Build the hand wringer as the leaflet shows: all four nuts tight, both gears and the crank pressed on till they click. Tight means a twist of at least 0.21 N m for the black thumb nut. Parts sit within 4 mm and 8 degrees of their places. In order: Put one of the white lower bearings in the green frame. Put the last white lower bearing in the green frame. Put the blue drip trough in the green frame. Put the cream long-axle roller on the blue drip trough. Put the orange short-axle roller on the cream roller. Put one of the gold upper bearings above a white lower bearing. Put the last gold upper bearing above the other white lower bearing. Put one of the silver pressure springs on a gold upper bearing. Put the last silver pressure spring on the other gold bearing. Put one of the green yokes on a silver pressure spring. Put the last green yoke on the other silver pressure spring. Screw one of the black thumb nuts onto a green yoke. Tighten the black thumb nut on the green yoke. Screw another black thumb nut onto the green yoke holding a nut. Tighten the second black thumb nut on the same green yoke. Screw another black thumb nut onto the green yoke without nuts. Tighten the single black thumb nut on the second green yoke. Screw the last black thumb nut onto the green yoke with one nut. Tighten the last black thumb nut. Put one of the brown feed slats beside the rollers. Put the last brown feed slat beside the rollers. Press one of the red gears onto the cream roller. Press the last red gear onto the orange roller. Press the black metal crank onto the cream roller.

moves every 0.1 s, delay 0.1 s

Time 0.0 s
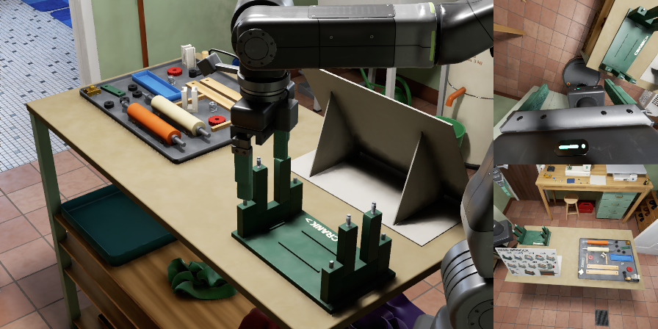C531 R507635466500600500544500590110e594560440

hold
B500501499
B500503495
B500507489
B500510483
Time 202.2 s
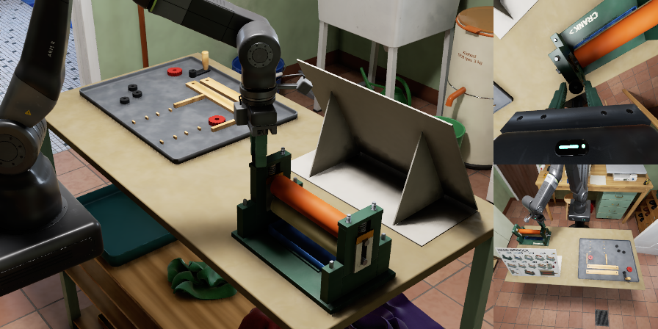C531 R507678551500600500537500407035e430569562

R499499500500448500500
R499499500500448499500
R499500500500448499500
R498500500500449500500
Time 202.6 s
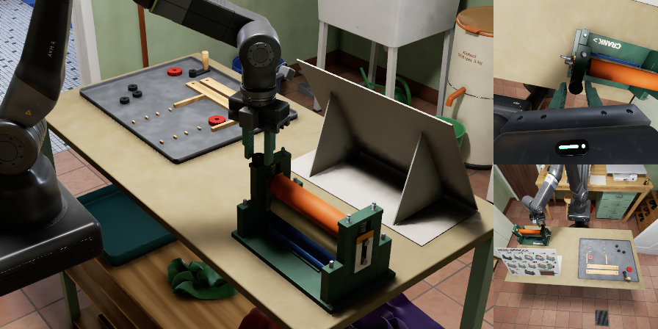C531 R507678551500600500592500461035e430569562

R498499500500449500500
R499499501500448500500
R499499501500448499500
R499499500500448499500
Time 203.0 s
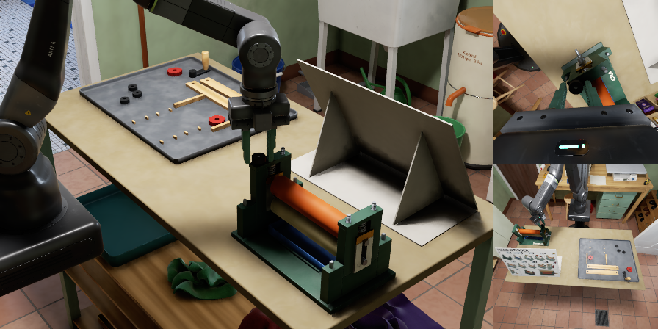C531 R507678551500600500593500537035e430569562

R499499500500449500500
R499500500500449500500
R499500500500448500500
R498499500500452499500
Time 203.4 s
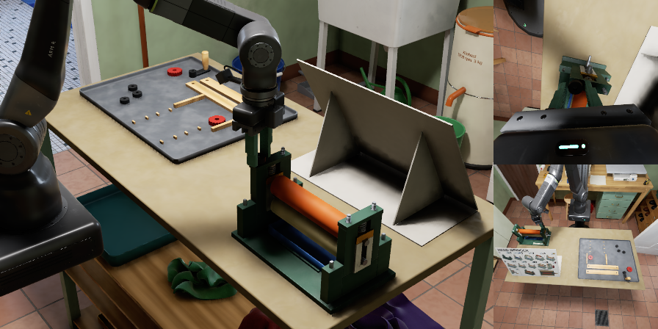C531 R507678551500600500540500591035e430569562

R498499501500470499500
hold
R499499500
R499499500500500500465
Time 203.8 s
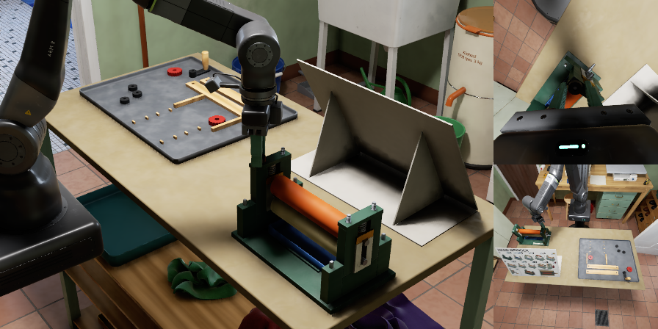C531 R507678551500600500515500599035e430569562

R499499500
hold
hold
hold
hold
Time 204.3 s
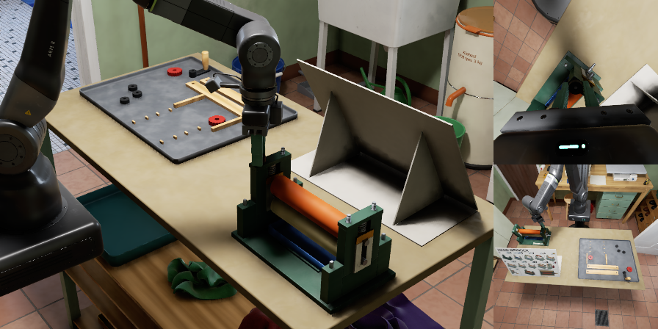C531 R507678551500600500515500599027e430569562

R499499501500504500500
R499499501500522500500
R499500501500541500500
R499500501500550500500
R499500500500551500500
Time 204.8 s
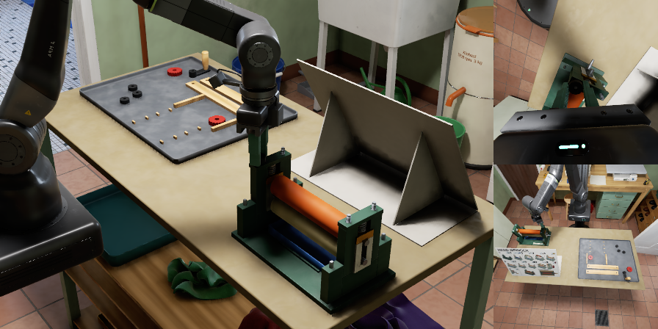C531 R507678551500600500554500584027e430569562

R499500500500551500500
R499499500500552500500
R499499500500552500500
R499500500500552500500
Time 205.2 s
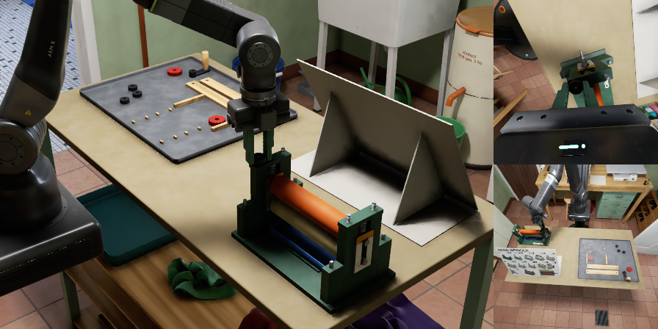C531 R507678551500600500597500522027e430569562

R499500500500552500500
R499500500500551500500
R498500500500551500500
R498500501500552500500
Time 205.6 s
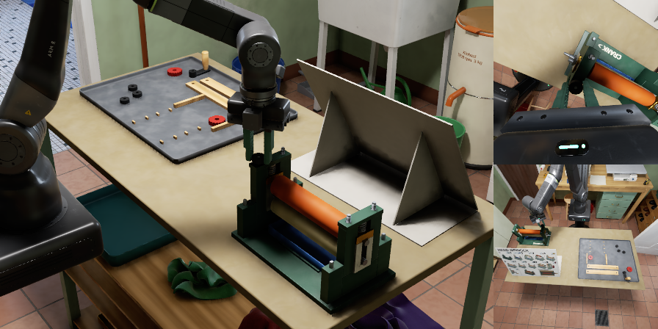C531 R507678551500600500585500448027e430569562

R498500501500552500500
R498499500500552500500
R498499500500552500500
R498499500500551500500
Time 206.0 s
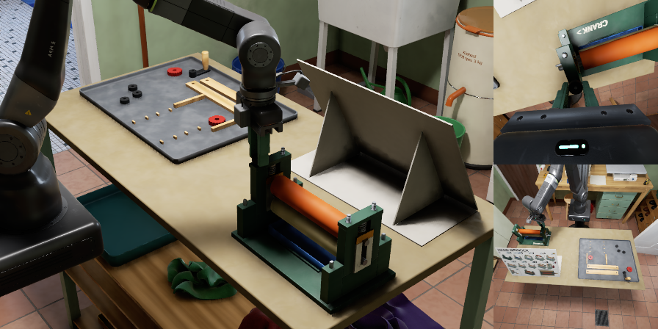C531 R507678551500600500523500403027e430569562

R498500501500551500500
R498500501500552500500
R498500501500552500500
R498500501500552500500
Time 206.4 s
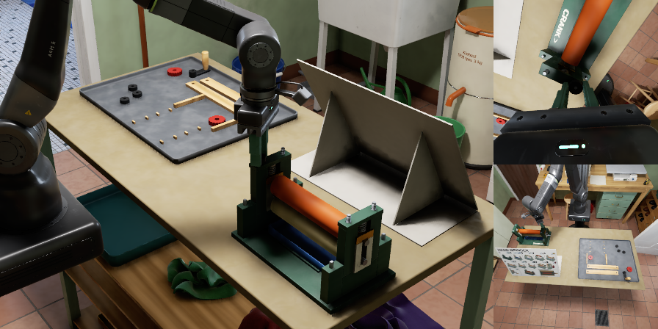C531 R507678551500600500448500414027e430569562

R498500501500552500500
R498500501500551500500
R498500501500551500500
R498499501500552500500
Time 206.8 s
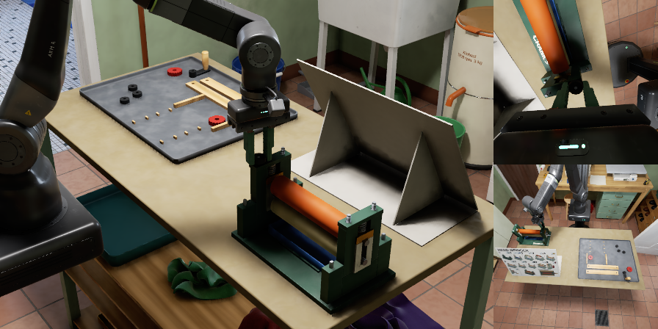C531 R507678551500600500403500475027e430569562

R499499501500552500500
R499500501500552500500
R499500501500552500500
R499500501500551500500
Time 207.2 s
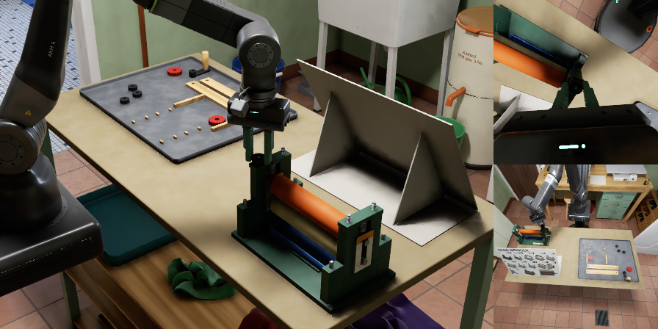C531 R507678551500600500414500551027e430569562

R499500501500551500500
R499500501500548500500
R499500501500530500500
R499499501500511500500
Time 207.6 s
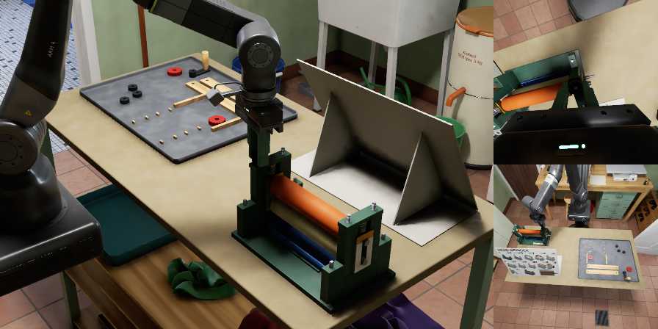C531 R507678551500600500468500595027e430569562

hold
hold
R499499501500500500510
R499499501500500500508
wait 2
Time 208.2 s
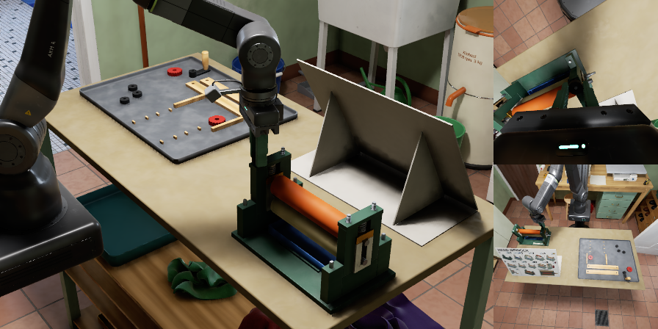C531 R507678551500600500472500596027e430569562

hold
hold
R499500500500496500500
R499500500500478500500
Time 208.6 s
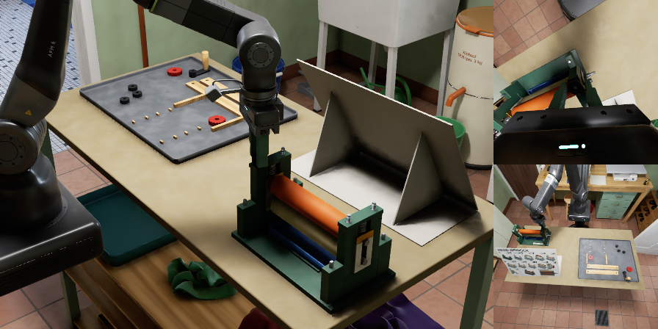C531 R507678551500600500472500596035e430569562

R498499500500459500500
R498499500500450500500
R499499500500449500500
R499500500500449500500
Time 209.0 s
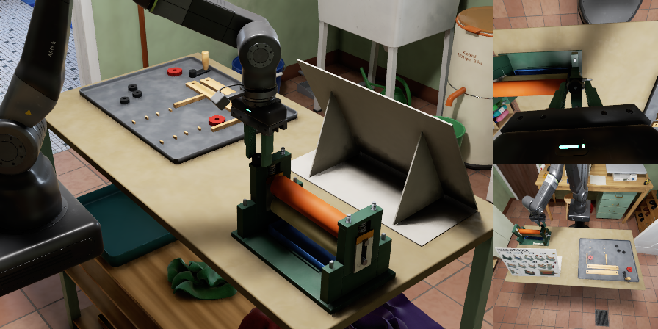C531 R507679551500600500422500563035e430569562

R499499500500448500500
R499499500501448500500
R499499501501448500500
R498500500500449500500
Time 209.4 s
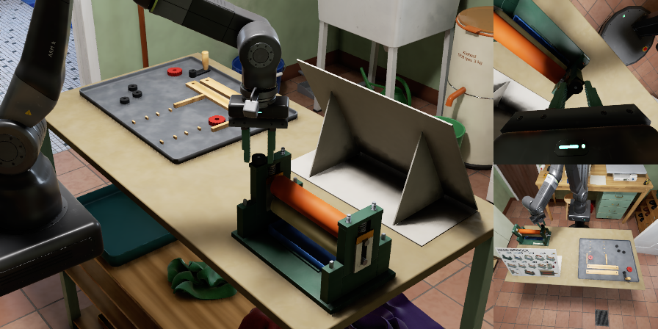C531 R507679551500600500401500490035e430569562

R498499500500449499500
R499499500500448499500
R499499500500448500500
R499500501500449500500
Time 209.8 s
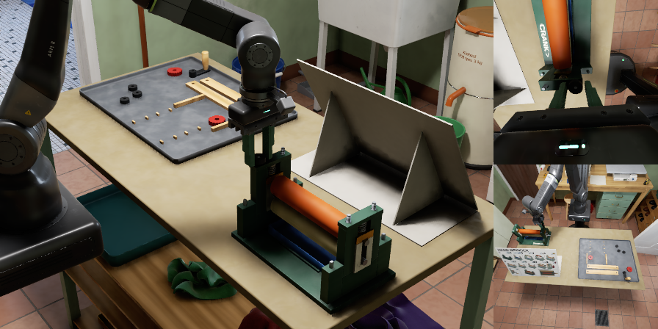C531 R507679551500600500437500423035e430569562

R499499501500449500500
R498499500500448500500
R499499500500448500500
R499499500500448500500
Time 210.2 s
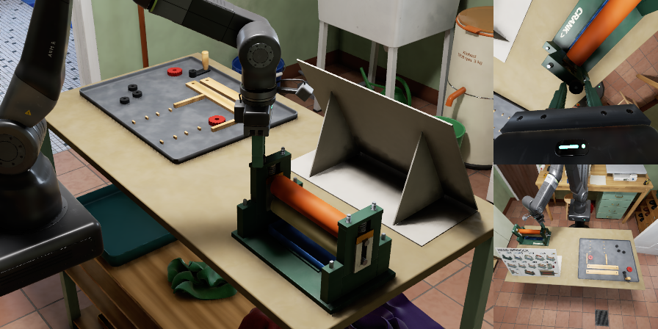C531 R507679551500600500509500400035e430569562

R499500500500449500500
R498500500500449499500
R499499500500448499500
R499499501500448500500
